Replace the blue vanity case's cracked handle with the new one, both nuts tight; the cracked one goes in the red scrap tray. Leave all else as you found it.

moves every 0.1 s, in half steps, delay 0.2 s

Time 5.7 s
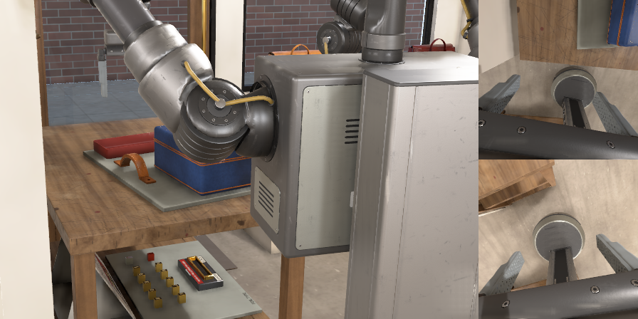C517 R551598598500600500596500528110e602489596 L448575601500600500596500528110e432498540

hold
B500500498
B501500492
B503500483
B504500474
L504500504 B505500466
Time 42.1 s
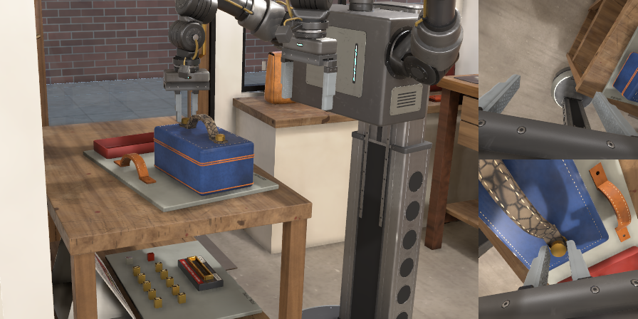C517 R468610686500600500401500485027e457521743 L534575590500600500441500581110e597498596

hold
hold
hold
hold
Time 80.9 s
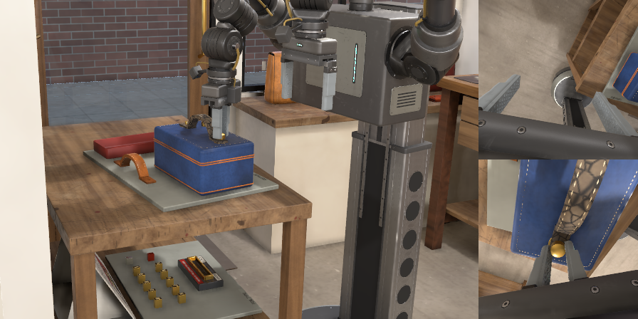C517 R491610650500600500537500593021e487510708 L534575590500600500441500581110e597498595

R499500501500402500500
R499500501500422500500
R499500501501456501500
R499500501501484501500
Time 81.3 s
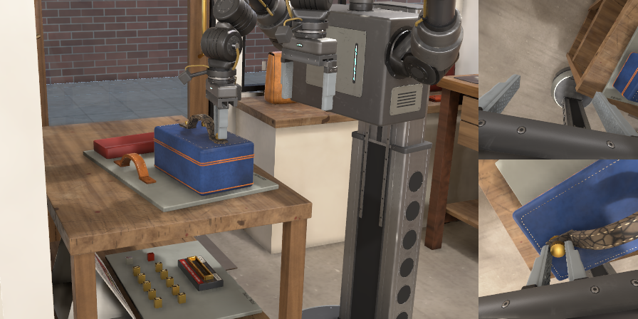C517 R491610650500600500470500595021e488509708 L535575590500600500441500581110e597498595

hold
hold
R499500501500506500510
R499500501500516500506
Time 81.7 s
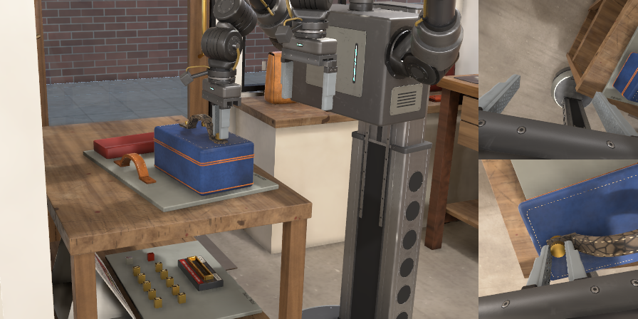C517 R491610650500600500451500587021e490508708 L535575590500600500441500581110e597498595

R499500501500534500500
R500500500500556500500
R501500499500582500500
R500500500500602500500
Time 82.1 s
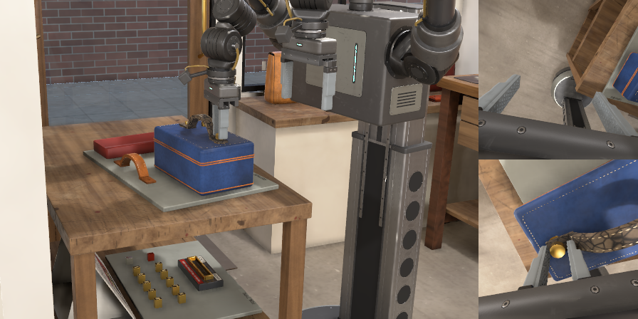C517 R491610650500600500468500595027e489509708 L534575590500600500441500581110e597498595

R500500500500612500500
R500500500500614500500
R500500500500614500500
R501500501500612500500
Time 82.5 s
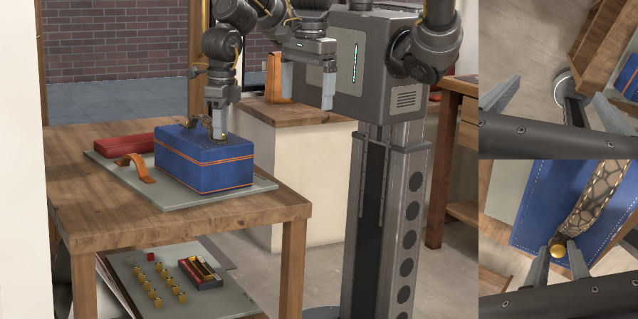C517 R491610650500600500542500591027e484513708 L534575590500600500441500581110e597498595

R501502501500612500500
R500500500500614500500
R500500500500614500500
R500500500500614500500
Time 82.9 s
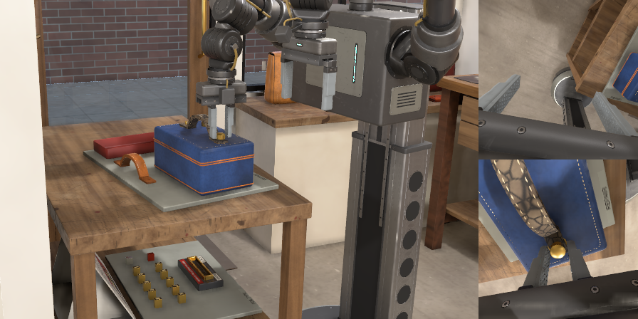C517 R491610650500600500595500530027e480518709 L534575590500600500441500581110e597498595

R500500500500614500500e497508497
R500500500501612501500e501500499
R501500501500614500500e504496499
R501500501500614500500
